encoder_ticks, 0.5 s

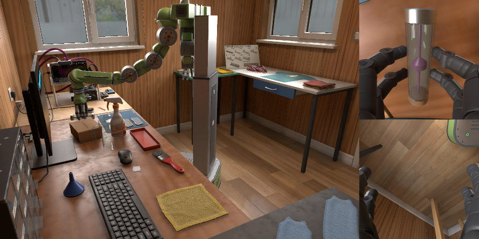R joints 72 -53 89 75 124 143 -38, 173 -473 115, 0 0 -100, 0 100 0, 126, tips 18 -74 147, 18 74 147, -18 74 147, -18 -74 147. L joints 34 33 19 46 139 121 43, 539 509 45, 0 0 -100, -49 87 0, 30, tips 18 23 146, 18 -23 146, -18 -23 146, -18 23 146. Torso joints 674. Base. Camera -561 1742 597, 32 -88 -35, -94 -34 -2
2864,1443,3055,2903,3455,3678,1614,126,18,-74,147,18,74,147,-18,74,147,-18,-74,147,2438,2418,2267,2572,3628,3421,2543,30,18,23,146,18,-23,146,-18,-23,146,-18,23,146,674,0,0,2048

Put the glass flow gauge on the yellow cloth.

2864,1443,3055,2903,3455,3678,1614,126,18,-74,147,18,74,147,-18,74,147,-18,-74,147,2440,2366,2491,2550,3441,3693,2246,15,18,12,143,18,-6,140,-18,-5,140,-18,5,140,674,0,0,2048
